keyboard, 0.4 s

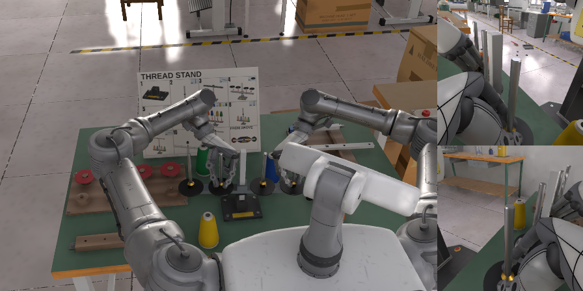R 209 910 929, 16 85 -51, -96 0 -30, 5, tips 16 34 134, 21 62 135, 7 47 75, -11 43 67. L 1 910 923, -9 80 -60, -99 0 14, 2, tips 16 -36 133, 18 -61 134, 7 -48 68, -11 -47 60. Base. Camera 1028, -1 64 77, 100 1 0

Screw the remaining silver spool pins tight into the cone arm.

R> e1 x5 thumb 1 6 -2 index 1 -5 -2 middle 0 0 -5 ring 0 1 -4 L> x2 thumb 1 0 0
